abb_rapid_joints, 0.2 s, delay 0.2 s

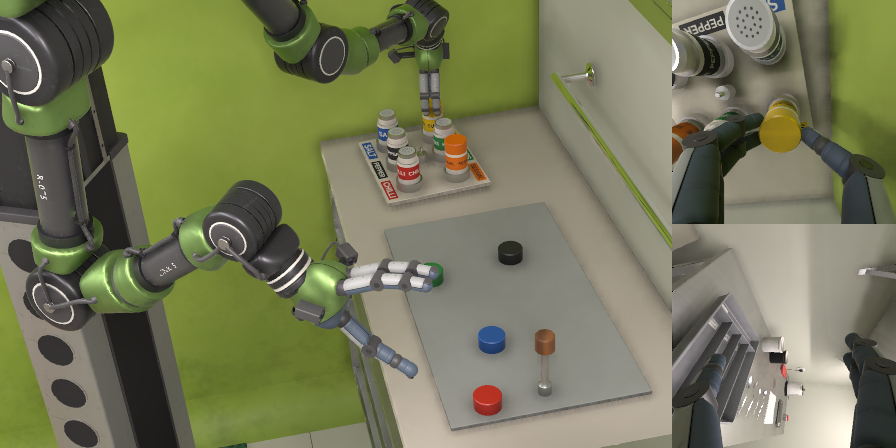R joints 9 -15 142 4 -88 -4, 532 -256 404, 98 -6 -20, 20 -2 98, 126, tips 0 -75 146, 12 74 147, -12 74 147. L joints 69 28 57 -24 -53 -138, 275 803 97, 1 -4 -100, -20 98 -4, 39, tips 0 26 144, 12 -30 146, -12 -30 146. Torso joints 752. Base. Camera 836 -1209 1246, -31 76 -57, 95 31 -10
T_ROB_R: MoveAbsJ [8.9,-15.1,141.6,3.9,-87.8,-3.6], vmax, fine, tool0;
T_ROB_R: g_MoveTo 126.1;
T_ROB_R: Set_thumb [0.0,-74.9,145.6];
T_ROB_R: Set_index [11.5,73.7,146.7];
T_ROB_R: Set_middle [-11.5,73.7,146.7];
T_ROB_L: MoveAbsJ [69.1,27.9,56.5,-23.8,-53.1,-137.9], vmax, fine, tool0;
T_ROB_L: g_MoveTo 38.9;
T_ROB_L: Set_thumb [0.0,26.1,143.5];
T_ROB_L: Set_index [11.5,-29.9,146.3];
T_ROB_L: Set_middle [-11.5,-29.9,146.4];
Set_torso [752.1];
Set_base [0.0,0.0,0.0];

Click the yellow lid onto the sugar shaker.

T_ROB_R: MoveAbsJ [9.2,-15.2,141.6,4.1,-87.8,-3.8], vmax, fine, tool0;
T_ROB_R: Set_index [11.5,73.6,146.8];
T_ROB_R: Set_middle [-11.5,73.6,146.8];
T_ROB_L: MoveAbsJ [69.0,27.3,57.5,-24.0,-53.1,-138.2], vmax, fine, tool0;
T_ROB_L: g_MoveTo 57.1;
T_ROB_L: Set_thumb [0.0,37.2,144.8];
T_ROB_L: Set_index [11.5,-37.0,146.2];
T_ROB_L: Set_middle [-11.5,-36.7,146.4];
Set_base [0.1,0.2,0.0];
